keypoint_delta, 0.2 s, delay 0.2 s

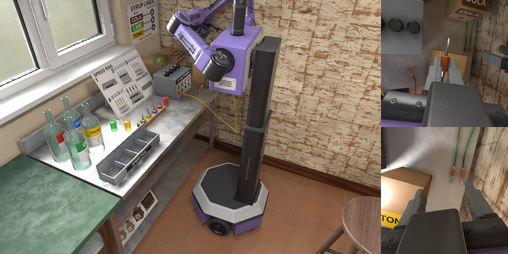R 80 725 2015, -17 98 3, 15 0 99, 70. L -2 627 1800, -17 87 46, 52 -31 79, 14. Base. Camera 1737, 0 59 81, 100 1 0

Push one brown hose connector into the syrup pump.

R500500500 L500531498496504489510496512 B500500500
